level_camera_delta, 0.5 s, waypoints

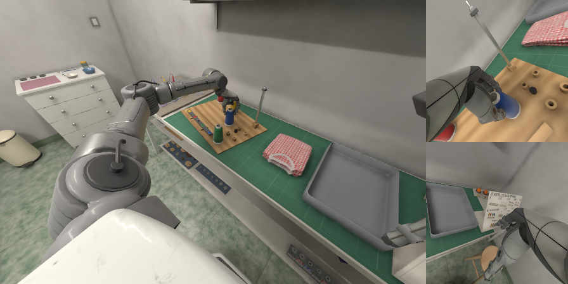R 311 231 47, 0 100 0, 99 0 -10, 104, tips 9 -10 133, 25 112 135, 7 113 135, -11 113 131. L 101 461 720, 0 100 0, -95 0 -30, 38, tips 14 -23 134, 26 -77 135, 6 -77 135, -11 -44 64. Base. Camera 553, 0 70 71, 100 0 0

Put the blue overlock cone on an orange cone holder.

R500500500t500500500i500500500m500500500r500500500 L499437496500500500485t501486497i499508498m500506499r500498496 B500500500
